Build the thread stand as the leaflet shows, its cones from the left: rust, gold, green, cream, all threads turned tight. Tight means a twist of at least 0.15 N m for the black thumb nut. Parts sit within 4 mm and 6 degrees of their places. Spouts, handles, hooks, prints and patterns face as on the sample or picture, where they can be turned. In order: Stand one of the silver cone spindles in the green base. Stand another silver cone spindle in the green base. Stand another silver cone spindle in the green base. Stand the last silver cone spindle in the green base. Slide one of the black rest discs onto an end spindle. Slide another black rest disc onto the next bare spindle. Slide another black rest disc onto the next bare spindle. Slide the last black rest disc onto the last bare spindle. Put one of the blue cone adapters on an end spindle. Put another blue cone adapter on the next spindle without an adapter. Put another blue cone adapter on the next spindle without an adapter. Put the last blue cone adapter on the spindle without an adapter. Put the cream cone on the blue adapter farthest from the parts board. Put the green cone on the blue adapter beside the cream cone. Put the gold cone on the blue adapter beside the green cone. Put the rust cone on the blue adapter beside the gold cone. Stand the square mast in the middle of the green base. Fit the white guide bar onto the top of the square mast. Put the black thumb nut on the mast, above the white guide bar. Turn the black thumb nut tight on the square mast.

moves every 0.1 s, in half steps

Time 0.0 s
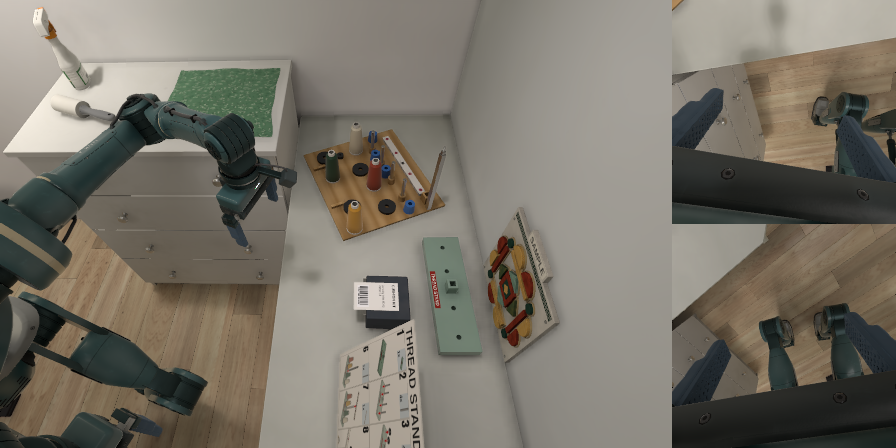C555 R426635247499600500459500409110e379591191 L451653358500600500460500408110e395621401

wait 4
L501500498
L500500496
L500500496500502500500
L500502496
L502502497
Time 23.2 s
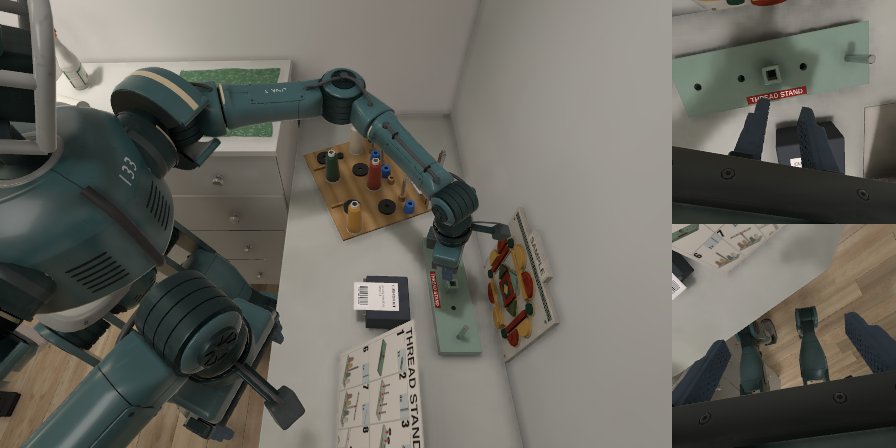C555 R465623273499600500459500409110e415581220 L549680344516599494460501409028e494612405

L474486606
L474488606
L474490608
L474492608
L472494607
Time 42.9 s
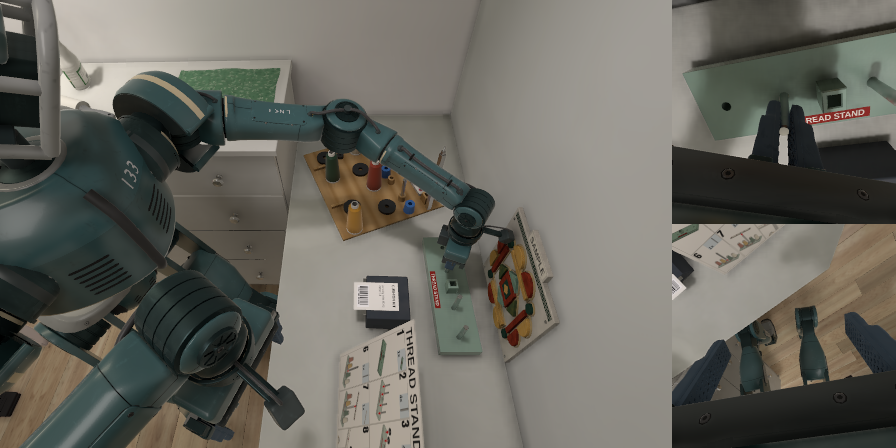C555 R465623273499600500459500409110e414582220 L557699356501600501459501409009e495623393

hold
hold
L499504502500500500513
L499502502
L502500501
L501492498
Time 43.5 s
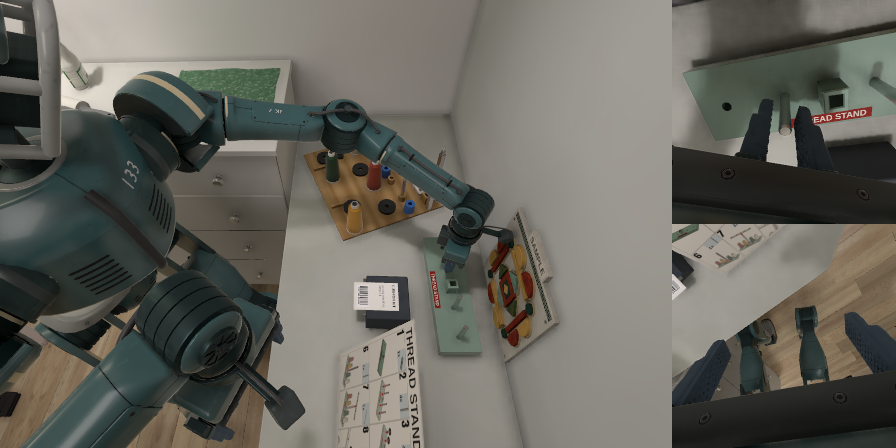C555 R465623273499600500459500409110e414582220 L557699356501600501459501409022e495623393

L501478498e503482502
L499464502
L496450502
L488442509
L471438525
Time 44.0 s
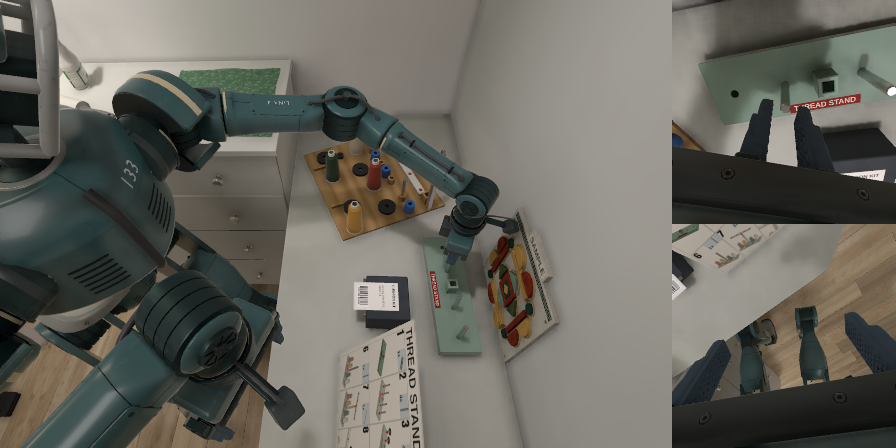C555 R465623273499600500459500409110e414582220 L556689356501600501459501409022e495617398

L454438545500500500506
L445444560
L443450571
L447456580e460474590
L452460588501500503500
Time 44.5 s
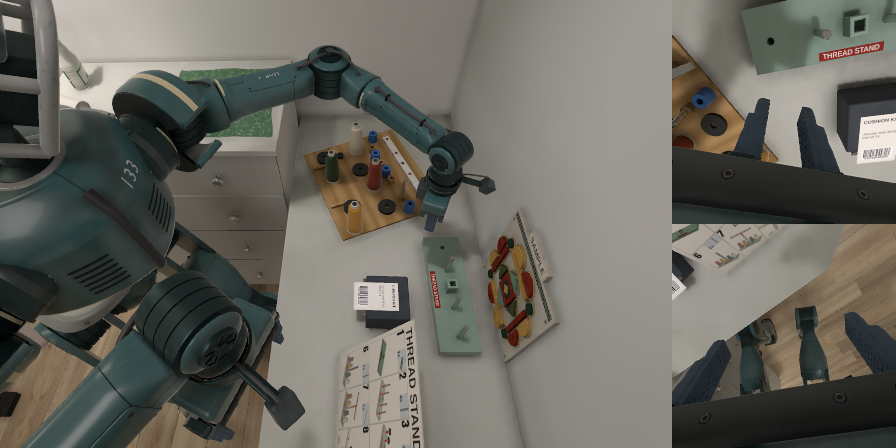C555 R465623273499600500458500409110e414582220 L543675372501600501459501409028e487609422

L459468595
L466476599
L476488602
L485500603
L494520602
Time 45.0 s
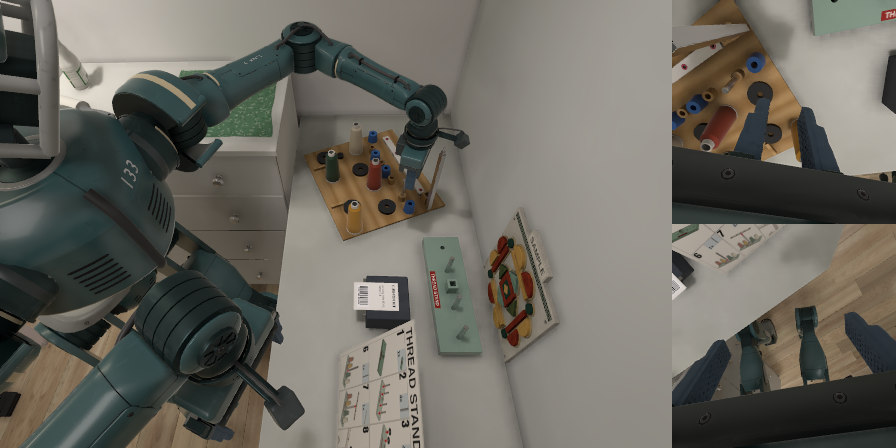C555 R465623273499600500459500409110e414582220 L535670398500600501459501409028e473608440

L503536595
L507554577
L506562555
L503556534
L500540519500500500500
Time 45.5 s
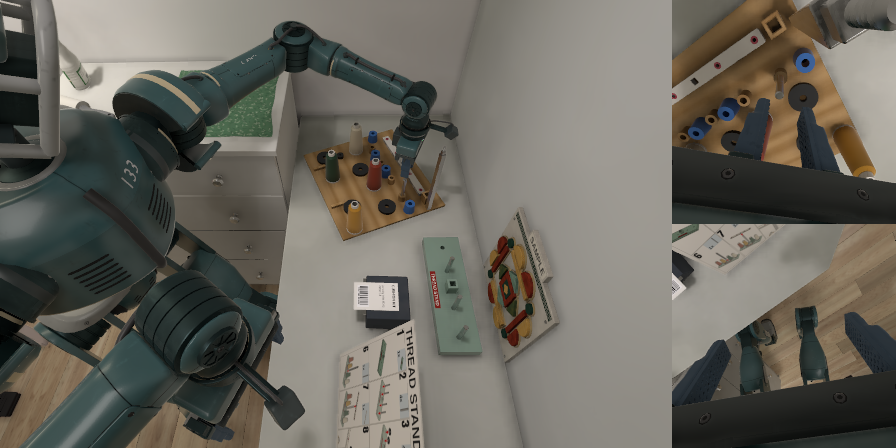C555 R465623273499600500459500409110e414582220 L535683416500600501459501409028e468610444

L500522507
hold
hold
hold
L501512498
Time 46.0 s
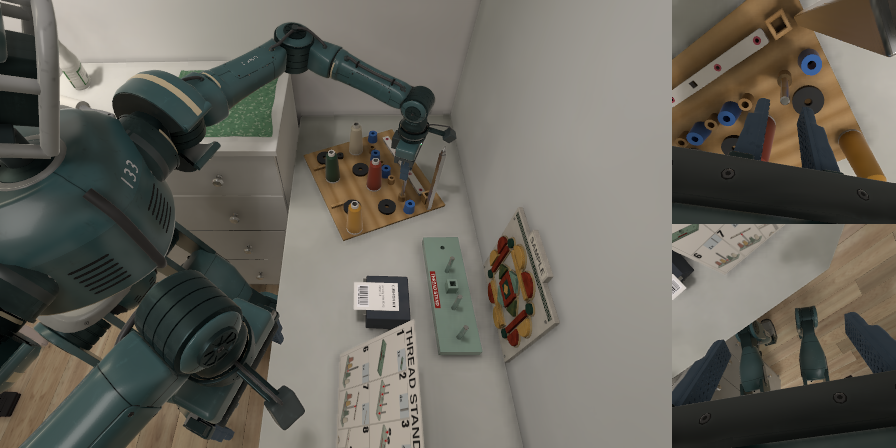C555 R465623273499600500459500409110e414582220 L535686417500600501459501409028e469611444

L501528498
L501542498e510502492
L500546500
L500540500
L498532499
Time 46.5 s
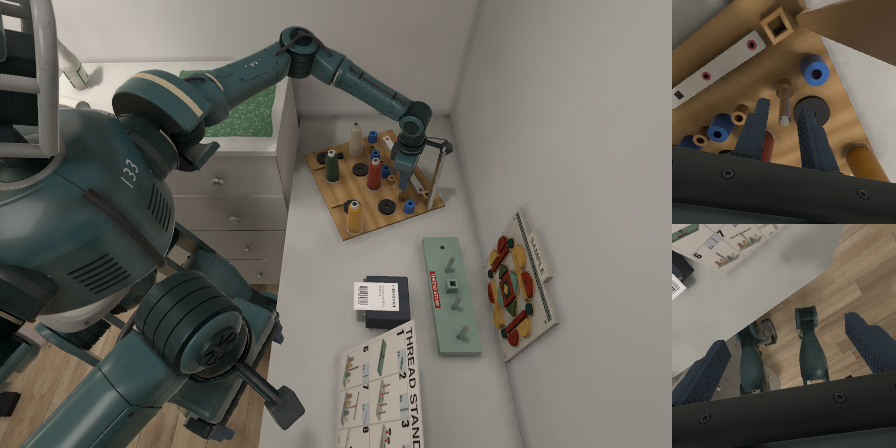C555 R465623273499600500459500409110e414582220 L535696417500600501459501409028e471612442

L499520497
L500512500
L499508502
hold
hold
L502498501500500500478
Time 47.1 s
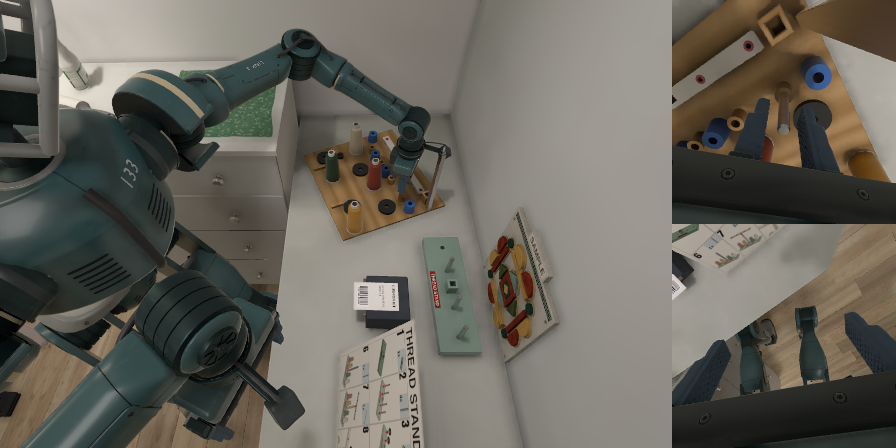C555 R465623273499600500459500409110e414582220 L535698417500600501459501409028e471613442

hold
L501500498
hold
hold
hold
L500498500
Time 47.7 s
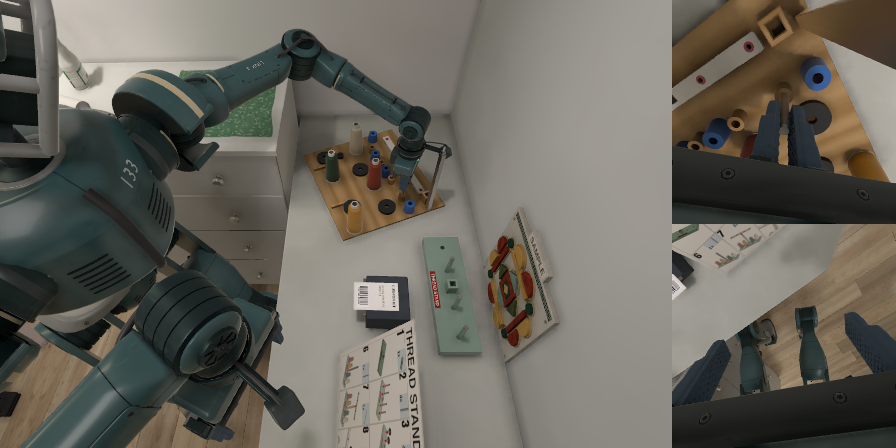C555 R465623273499600500459500409110e414582220 L535698417500600501459501409009e471613442

L500482500
L500460500
L497434493
L494418482
L494414459
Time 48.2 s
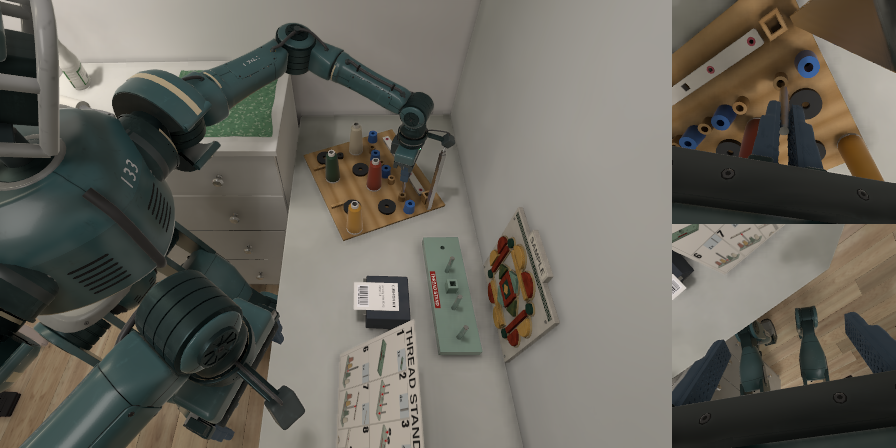C555 R465623273499600500459500409110e414582220 L535686415500600501459501409009e469610444

L494422433
L502442412
L513466401e546492458
L532492398e561494438
L546512401
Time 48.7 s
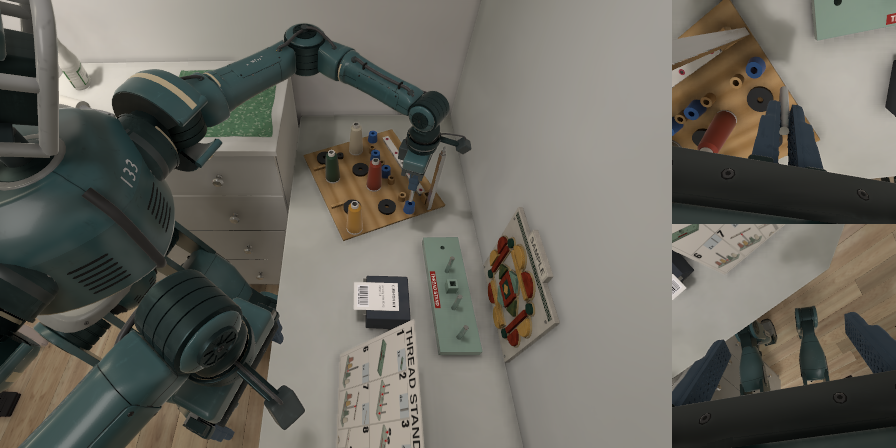C555 R465623273499600500459500409110e414582220 L538673393500600501459501409009e477608436

L558530411
L565542423
L567550440
L561554457
L543548475
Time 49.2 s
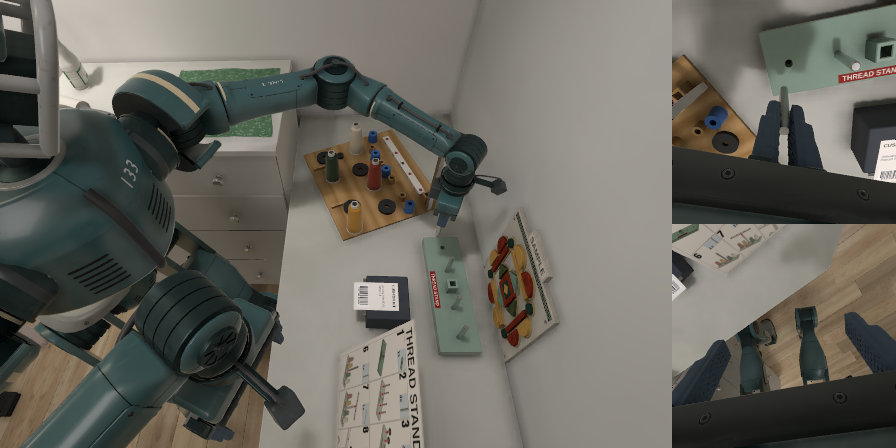C555 R465623273499600500459500409110e414582220 L553684374499600501459501409009e491614413

L527538486
L513522494
hold
hold
L501500503
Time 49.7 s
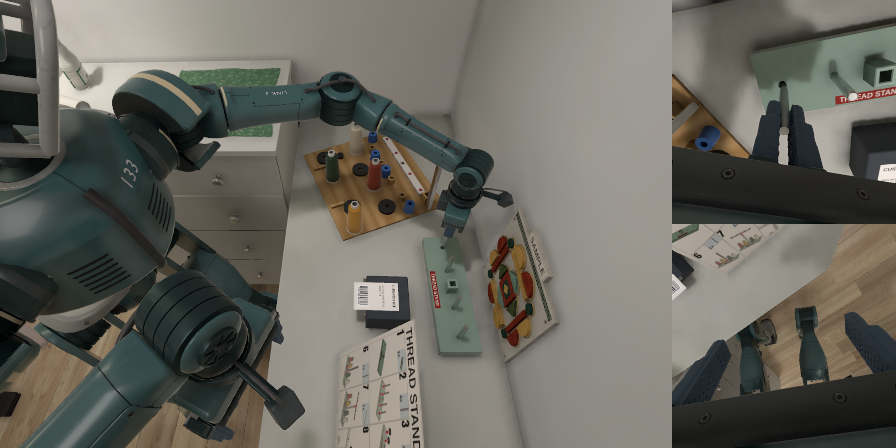C555 R465623273499600500459500409110e414582220 L557689372500600501459501409009e493617407

hold
L501504503
L499510502
L499512502
L499512502498500499500
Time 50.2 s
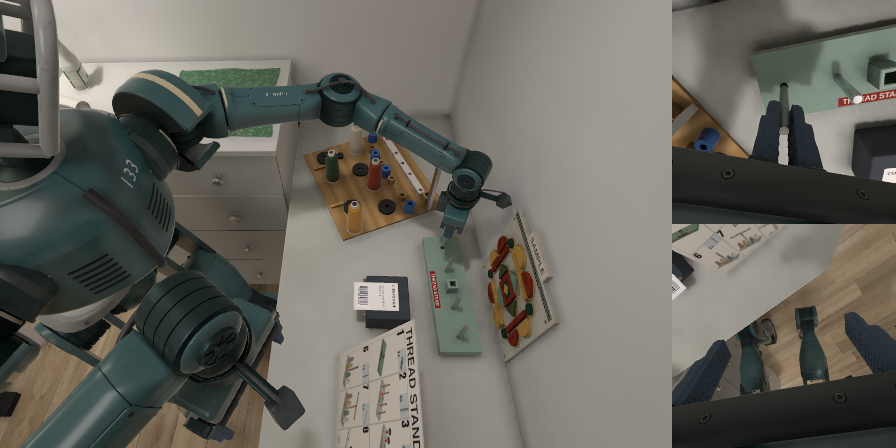C555 R465623273499600500459500409110e414582220 L557691373500600501459501409009e493617407

L501510503
L501512503
L500512500
L500512500
L500512500
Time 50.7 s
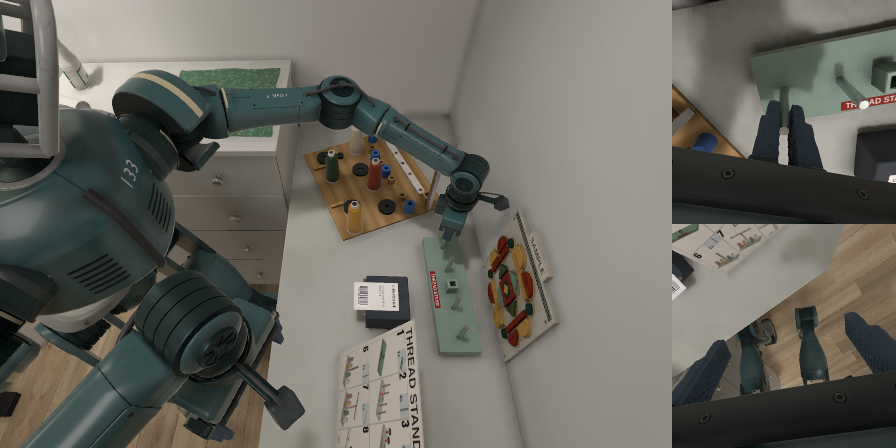C555 R465623273499600500458500409110e414582220 L557694373500600500459500409009e493619407

L500512500
L502516501
L500512500
L499512502
L499512502e502498497
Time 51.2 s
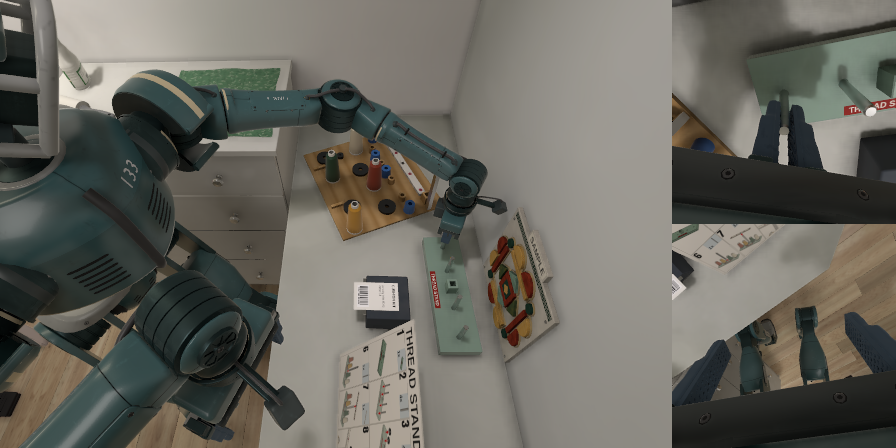C555 R465623273499600500458500409110e414582220 L557698373500600500459500409009e493621406

L502512501
L502512501
L499512502
L499506502501500498504
hold
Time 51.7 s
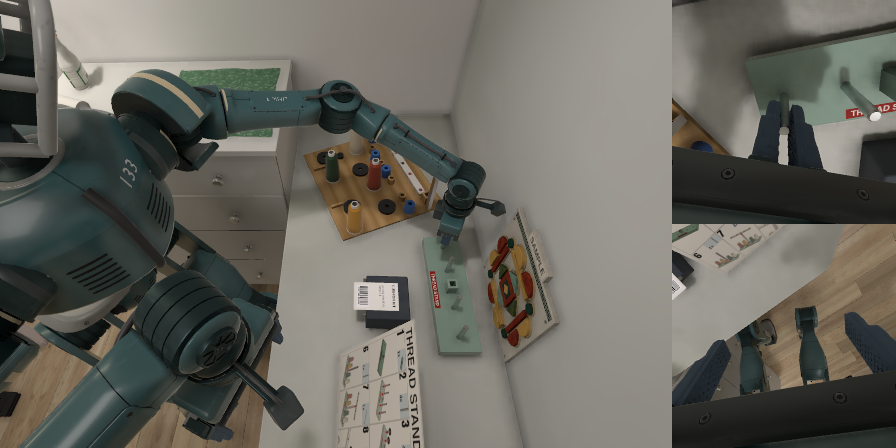C555 R465623273499600500459500409110e414582220 L557699373501600500459501409009e493621405

hold
hold
hold
L502504501500500500513
L502500501
hold
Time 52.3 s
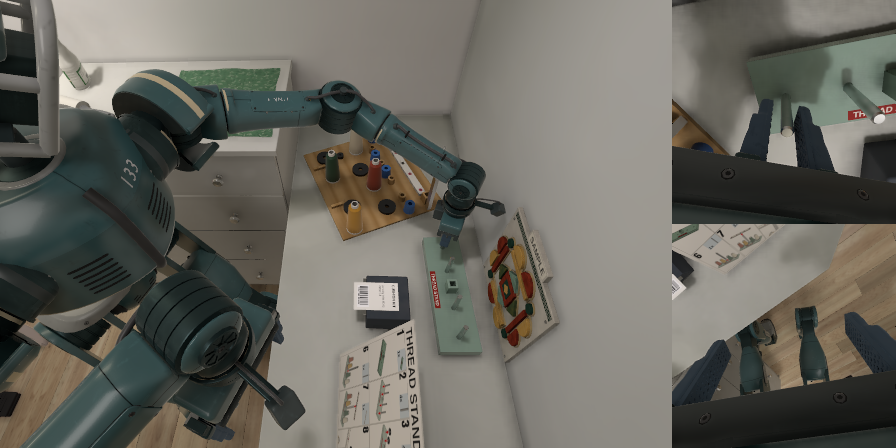C555 R465623273499600500459500409110e414582220 L557700373501600500459500409022e493621405

L498492499
L500482500
L500464500
L496448502
L488438509499502497500
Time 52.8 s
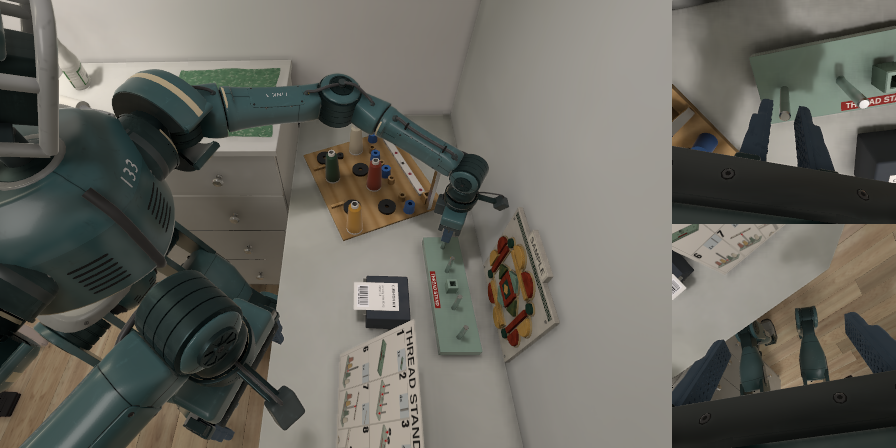C555 R465623273499600500458500409110e414582220 L557692373501600500459501409022e492618408

L468438523498504496500
L446444535497506493540
L429454548495508492540
L421464553495510490540e434474605
L416474554493510489532
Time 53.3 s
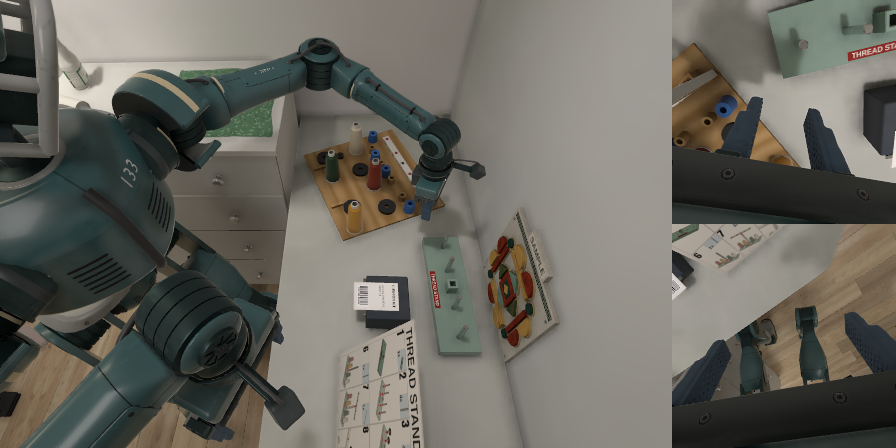C555 R465623273499600500458500409110e414582220 L543679383508600497454501411045e481610431

L413482555493510489500
L414488558493512489500
L415496556493512489500
L413506555493512489500
L416516554493512489500
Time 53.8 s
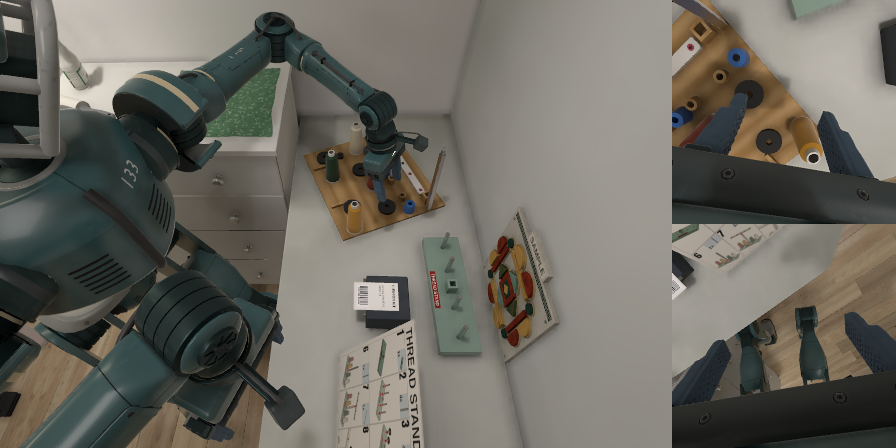C555 R465623273499600500459500409110e414582220 L520676397519598488445501416068e455608453

L419530554492512490500
L423544549492510490500
L437564539492508493500
L455582529494508494500e464498509
L475588518
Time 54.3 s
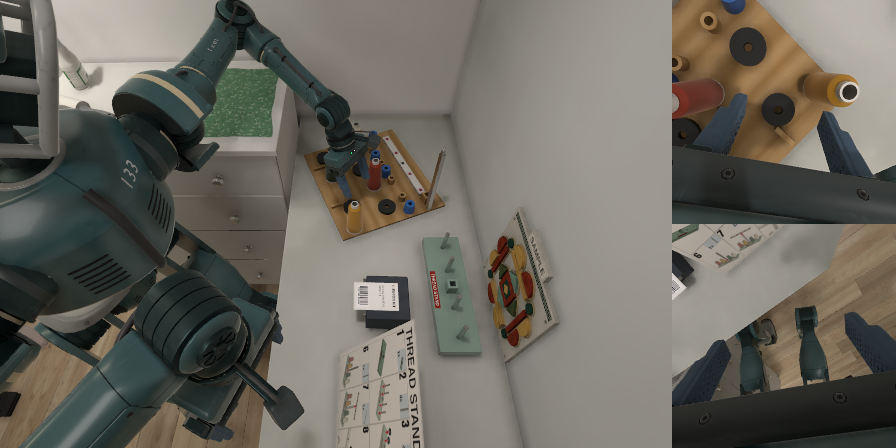C555 R465623273499600500458500409110e414582220 L502689408525595480438500422068e434605461

L490582508499502497500
L497566501
L500546500
L500524500500500500500
hold
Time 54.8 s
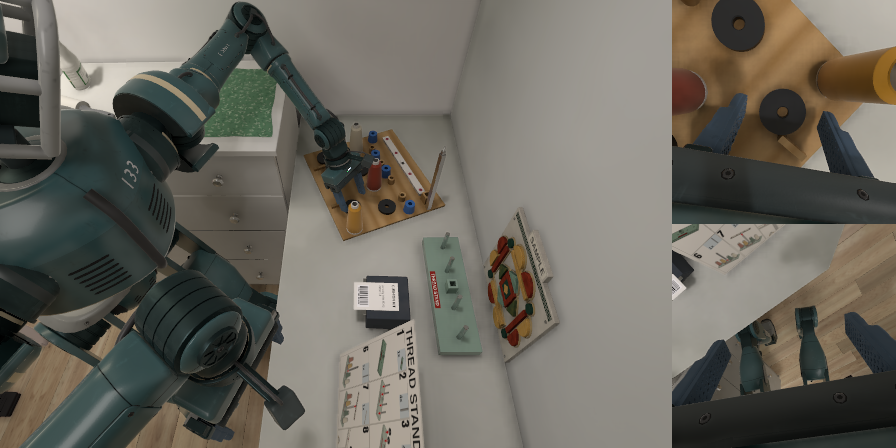C555 R465623273499600500458500409110e414582220 L500704409526594479437500422068e441606459

hold
hold
hold
L501510498
L501520498
L501526498
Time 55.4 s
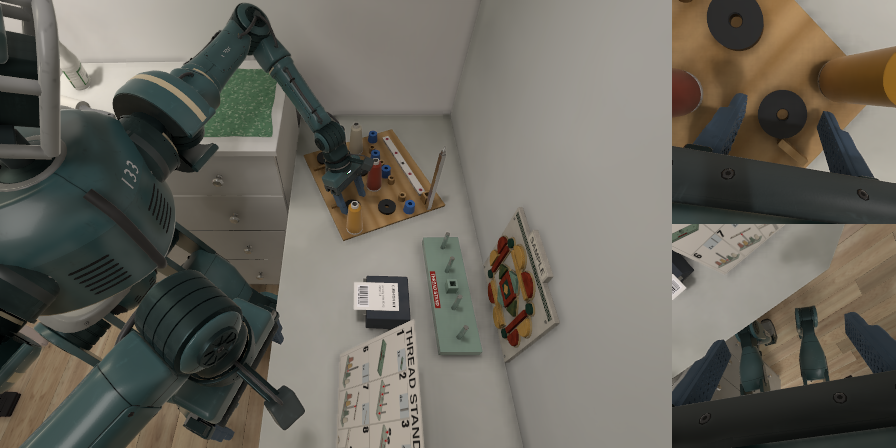C555 R465623273499600500459500409110e414582220 L500707409526594479437500422068e442607459

L498522499498500499500
L500518500
L500512500
L500506500
hold
hold
